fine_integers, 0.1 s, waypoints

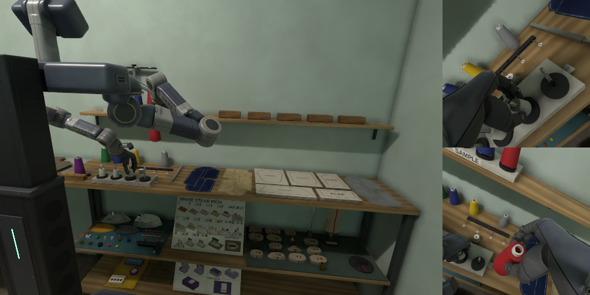R 399 -173 327, 0 25 -97, 100 0 0, 31, tips 16 22 124, 24 67 125, 6 69 125, -11 43 56, -22 42 51. L 415 -15 66, 1 0 -100, -99 15 -1, 20, tips 16 -29 124, 25 -63 125, 7 -64 125, -10 -43 56, -22 -41 51. Base. Camera -632 -634 522, 96 13 -27, 14 -99 3
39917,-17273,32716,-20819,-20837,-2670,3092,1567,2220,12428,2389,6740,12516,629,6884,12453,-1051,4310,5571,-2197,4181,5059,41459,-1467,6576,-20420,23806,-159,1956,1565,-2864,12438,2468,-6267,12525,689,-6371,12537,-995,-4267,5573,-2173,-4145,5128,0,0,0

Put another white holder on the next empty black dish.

39907,-17296,32736,-20935,-20717,-2715,1593,1937,5624,11222,2240,5260,12103,529,5196,11689,-1075,4343,5552,-2138,4136,5140,41441,-1450,5724,-20421,23798,-178,438,1896,-5932,11187,2168,-4767,11925,573,-4780,11835,-1006,-4290,5532,-2102,-4060,5202,12,-77,-1
